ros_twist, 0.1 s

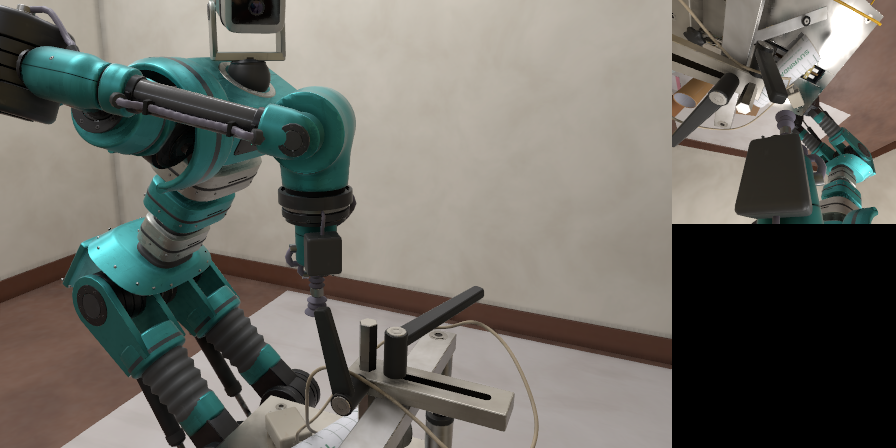R 413 -362 880, 1 1 -100, -77 -63 -1, 40. Camera 666 -843 1134, -42 86 -29, 90 44 1

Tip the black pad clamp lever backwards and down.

twist: {linear: {x: 0.024, y: -0.104, z: -0.001}, angular: {x: 0.02, y: 0.00, z: -0.22}}
gripper: {position: 0.040}
